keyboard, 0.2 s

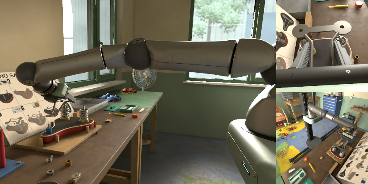R -304 156 761, 20 53 82, 97 0 -24, 50. Base. Camera 313, 0 15 99, 100 -3 0

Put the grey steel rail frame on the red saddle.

> a2 f14 s8 x10
